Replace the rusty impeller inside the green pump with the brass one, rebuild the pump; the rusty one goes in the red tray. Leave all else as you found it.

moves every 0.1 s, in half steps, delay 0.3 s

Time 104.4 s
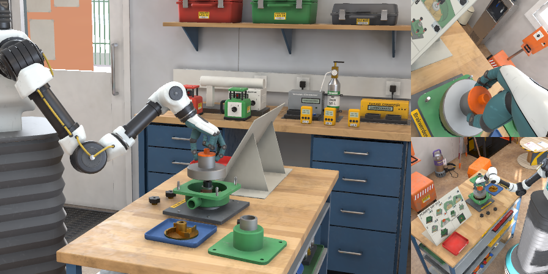C511 R505608710501600500600499508046t515515624i524576626m506578626r490543556l478542551e418605688

R476504608500440500500
R478504609500440500500
R478504609502440501500t502528494i498486498m500486496
R476504608502440501500t502529493i498485497m500485496
R476506608500440500500
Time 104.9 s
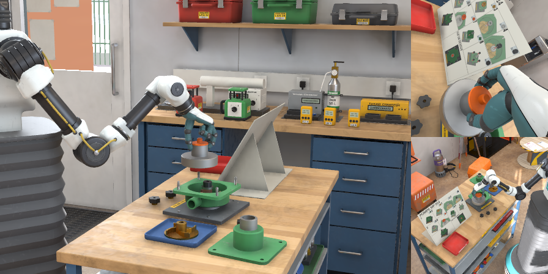C511 R499607736501600499583500556046t515515624i524576625m506577626r490543556l478542551e417603704

R476508608500440500500
R479526599500446500500t502528493i498486497
R483554581502456501500
R487580563502466501500
R491594545500476500500
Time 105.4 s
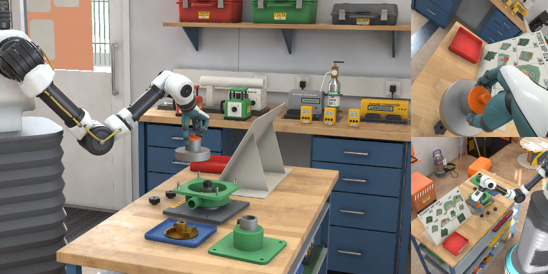C511 R492609763500600500544500590046t515516624i524576625m506577626r490543556l478542551e417597719

R493594532500484500500
R497584520500490500500
R500562513t502527494m501486496
R500542506501498498500
R501526503t501514498i499493499m500493498
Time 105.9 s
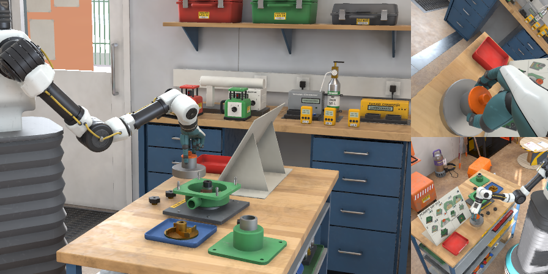C511 R489630775500600500520500598046t515516624i524576625m506577626r490543556l478542551e416595724

R501512503t500501500i499500500m499500500
Rt500498500i500502500m499502500
Rt500496500i500504500m500504500
Rt500491500i500510500m500510500r500499502l500499501
Rt500488500i500512500m501512500r500497503l501497503
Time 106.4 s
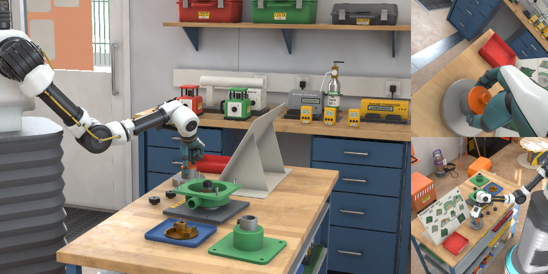C511 R489638776501600500518499598049t515514624i524577625m506578626r490543556l478542551e415596723

Rt500492500i500509500m501508500r500498506l501498505
Rt500497500i500503500r500499504
Rt500501500r500500503l500500502
Rr500500502l500500503
Rm500499500r500500502
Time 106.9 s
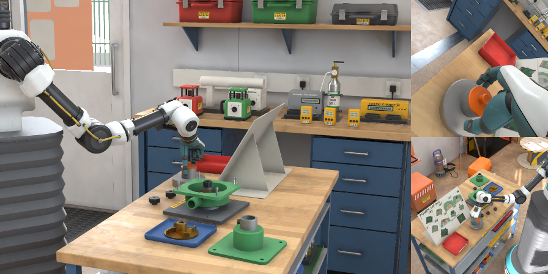C511 R489638776501600500518500598073t515502625i524590626m506590626r490540561l479539555e415596723

Rr500500502l500500503
Rr500500502
Rr500500502
hold
R501498503
R501480503
R501456503
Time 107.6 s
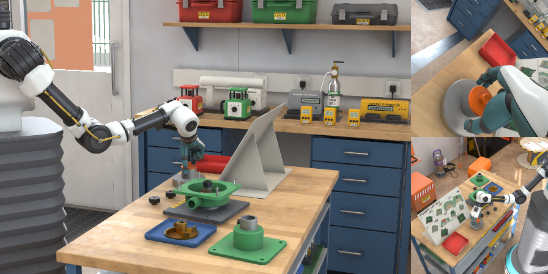C511 R489638776501600500518500598071t515504624i524590626m506590626r490540565l478539559e415596723

R505428498
R508416484t500505500i500495500m500494500
R519434451500496500500t500511500i500489500m500488500
R530462419499494502500t500511500i500489500m500488500
R534490400499492502500t500511500i500489500m500487500
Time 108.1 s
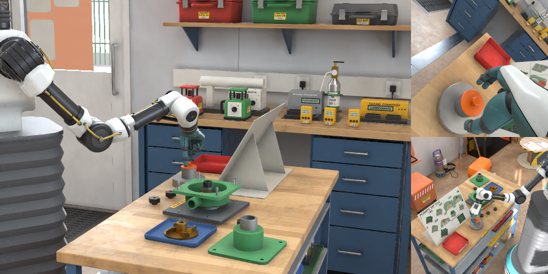C511 R489627775501600500518499598071t515504624i524590626m506589626r490540566l478539559e416596724

R536498394499492502500t500510500i500488500m500487500
R533502397500492500500t500509500i500489500m500494500
R535500398500492500500t500509500i500494500m500495500
R534500400500492500500t500504499i500496499m500495499
R535500398499494502500t502517495i499490497m499489496r500500498l501500498
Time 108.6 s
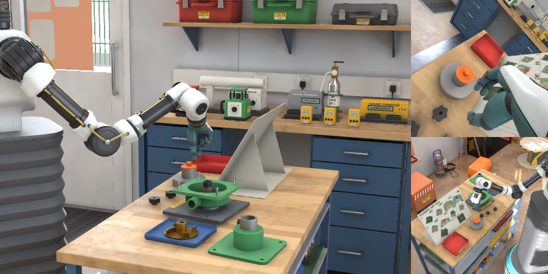C511 R496620752500600500513500599036t515520625i524572626m506570626r490540566l478539559e424596710

R534502395499494502500t500505499i500496500m500497499r499500500l501500500
R535502398500492500500t501513497i499494499m500495498r500501498l501500499
R534500402500492500500t499493502i500505501m500506502r500500502l500500502
R532498407500494500500t499493502l500500501
R525500428500494500500
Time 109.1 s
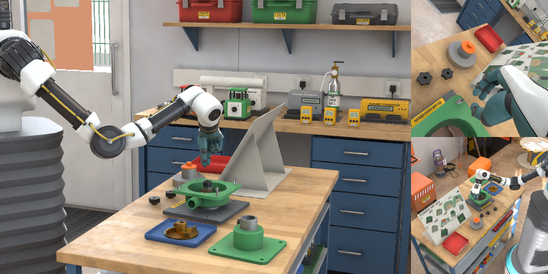C511 R505620726500600501506499600013t516533622i523562625m506562624r490540565l479539558e432593687

R516502453
R507500479
R504500495
hold
hold
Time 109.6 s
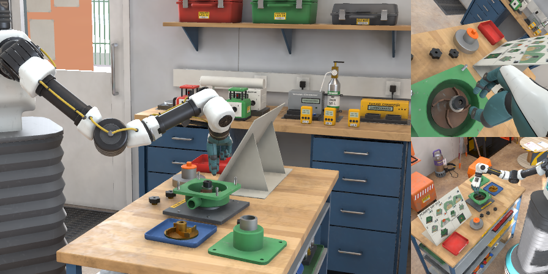C511 R511620706500600501502499600024t515527624i523566625m506567625r490540566l479539559e437586673

hold
R499520504497500501500
R499540504
R499550504
R500542500
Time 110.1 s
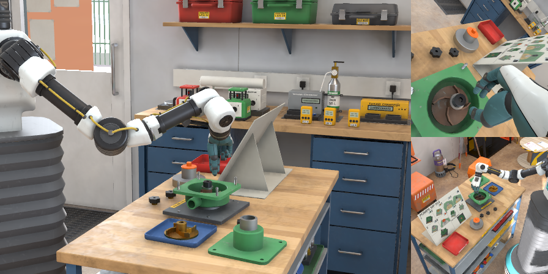C511 R511620706501600501502499600024t515527624i523566625m506567625r490540566l479539559e437586673

R487524489
R474510478498500499500
R451500488
R435502503i501495500
R450502523i501492499
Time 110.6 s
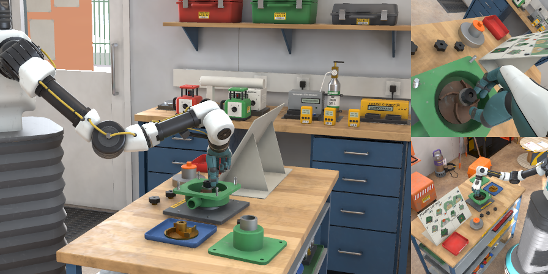C511 R510629704500600500502500600025t515527624i523568625m506567625r490540566l479539559e435588673

R483502537i500498500m501494499
R528500537m501497499
R557502526
R563500500
R555500481m500501500
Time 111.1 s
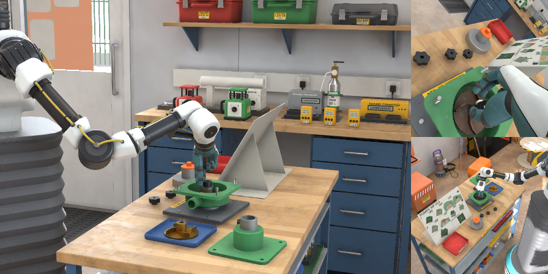C511 R501629707501600500502500600024t515527624i524566625m506567625r490540566l479539559e428594666

R519500470t490510499
R477500467t497504499
R443498483t500501500
R429500503t501499500
R447502524i500492498
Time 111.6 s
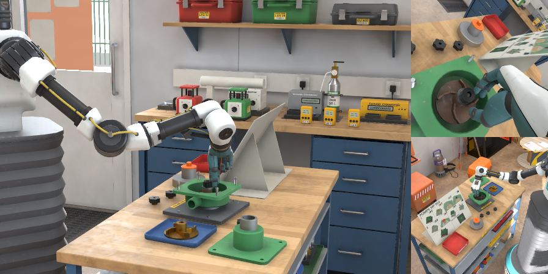C511 R511629704500600499502501600024t514527624i524567626m507567625r490540566l479539559e436587674

R483502537i500498499m500494499
R529502539
R559502524m500499500
R564500499
R553500480
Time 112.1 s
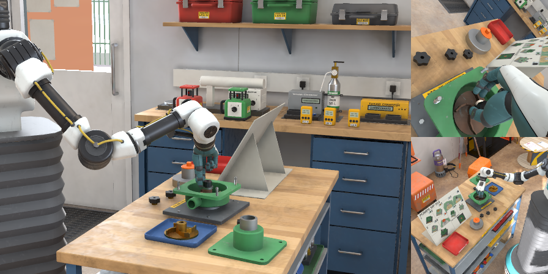C511 R501628707501600500502500600024t515527624i524566625m506567625r490540566l479539559e428594666

R519500470t490510498
R475500468t497504499
R443498483t500501500
R428500505
R447502524i500492499
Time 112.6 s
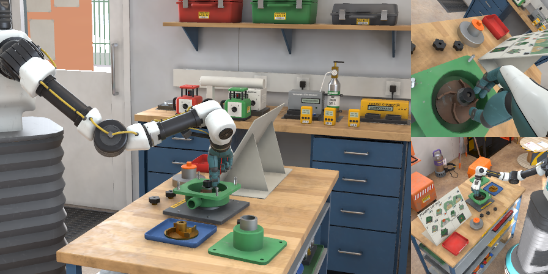C511 R511629704500600499502501600024t514527624i524567625m507566625r490540566l479539559e436587674

R481502536i500498500
R529502538
R559502524
R565502501
R553500480
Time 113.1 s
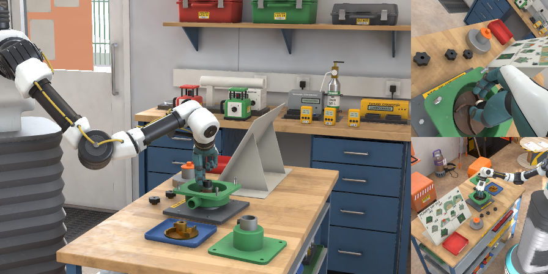C511 R501628707501600500502500600024t515527624i524566625m507567625r490540566l479539559e428594666

R519500470t490509498
R477500469t496504499
R443500483t499501500
R429500503t501499501
R447500524t501499500i500493499
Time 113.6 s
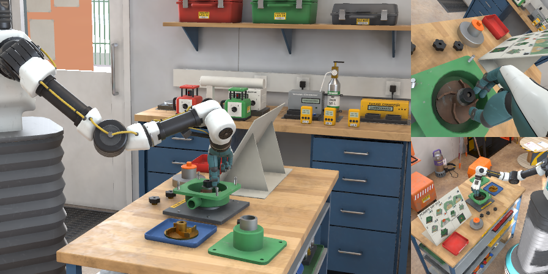C511 R511629704500600499502501600024t515527624i524567625m507567625r490540566l479539559e436587674

R481502536
R529502538
R559504524i500501500
R565500501i500501500
R553500480t491505500
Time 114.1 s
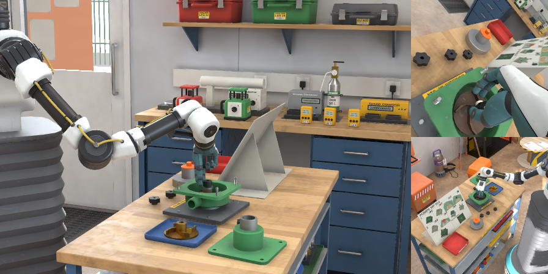C511 R501628707501600500502500600025t515527624i524566625m507567625r490540566l479539559e428594666

R517500470t490510499
R476500466t497504499
R443498483t500501500
R431500504t501499500
R447502524i500492499
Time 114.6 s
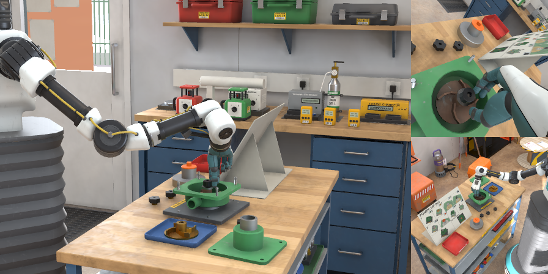C511 R511629704500600499502501600025t514527624i524567625m507567625r490540566l479539559e436587674

R481502536t501499500
R529502538i500499500
R561502525
R565500501i500501500
R553500480t491505499
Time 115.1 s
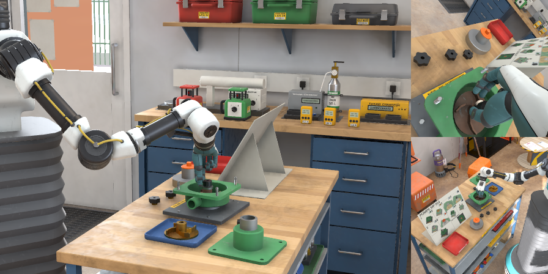C511 R501628707501600500502500600024t515527624i524566625m507567625r490540566l479539559e427594666

R517500470t490510499
R475500468t497504499
R442498484t500501500
R428500505
R447502524i500492499m500499500
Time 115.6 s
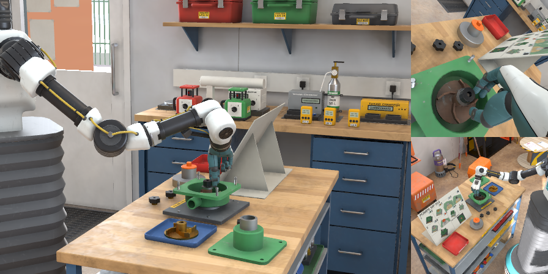C511 R511628704500600499502501600024t514527624i524567625m507567625r490540566l479539559e436587674

R481502536t501499500i500497499
R529502538i500499500m500498499
R559502524i500501500
R566502499
R554500478t491504500
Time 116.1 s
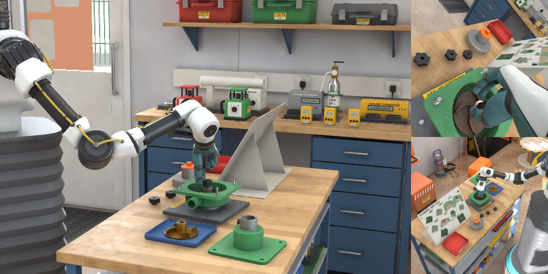C511 R501628707501600500502500600024t515527624i524566625m506567626r490540566l479539559e428594666

R519500470t490509499
R477500469
R442498484t499501499
R429500503t501500500
R447502524t501499500i500492499
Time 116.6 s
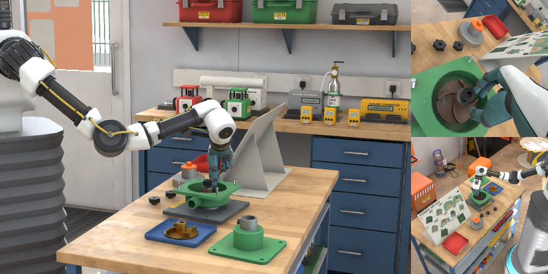C511 R511628704500600499502501600025t515527624i524567625m506566625r490540566l479539559e436587674

R481502536i500497500
R528502537i500499500
R557502524i500501500
R559502501
R548500483t491504499
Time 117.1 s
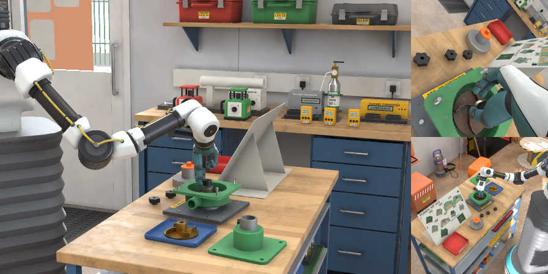C511 R501628707501600500502500600024t515527624i524566625m506567625r490540566l479539559e428594666

R529500484t490510499
Rt496506499
Rt499501500
Rt501499500
hold
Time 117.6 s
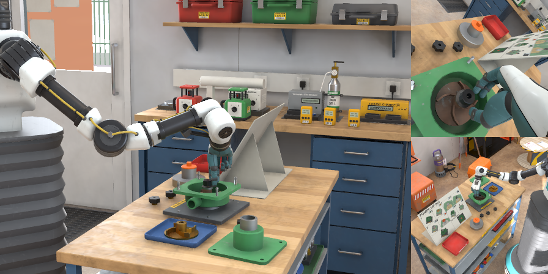C511 R512628706500600500502500600024t514527624i524567625m506567625r490540566l479539559e436587675

hold
R487502487
R470502477
R448500484
R435500503i500494499
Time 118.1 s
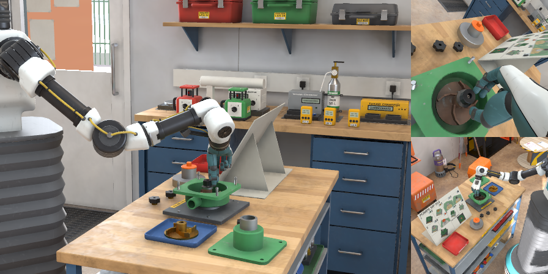C511 R511628706500600500502500600025t515527624i524567625m506567625r490540566l479539559e436588674

R450502523i499492499
R481502536i500498500m500493499
R528502537
R559502524i500501500m500500501
R565500501m500501500
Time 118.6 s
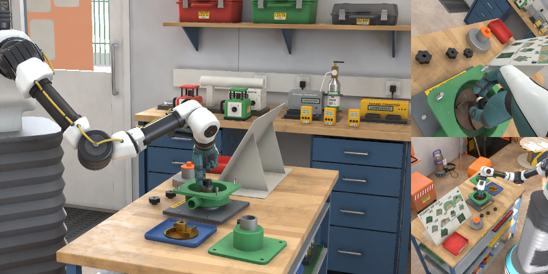C511 R500628705501600499502501600025t515527624i524566625m506567625r490540566l479539559e427593664

R553500480t492504500
R517500470t491509499
R475500468
R442498484t500501500
R429500503
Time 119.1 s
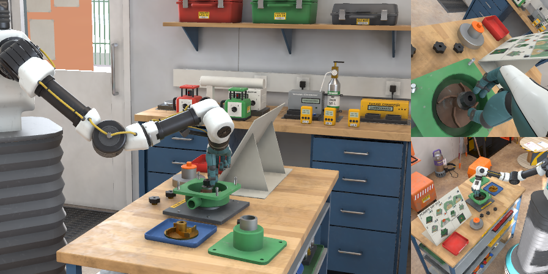C511 R511628706500600500502500600026t515525625i524566625m506567625r490540566l479539559e436588675

R448502522t502499500i500492499
R481502536i500498500m501493498
R529502539m500497499
R559502526i500501500m500499500
R563502500
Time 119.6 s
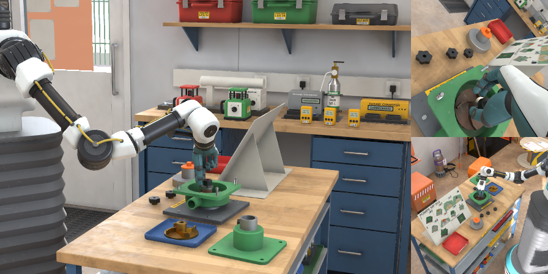C511 R500627705501600499502501600025t515527624i524566625m506568626r490540566l479539559e427593664

R554500478t491504499m500501500
R517500468t490509499
R477500469t496505499
R442500484t500501500
R429500503
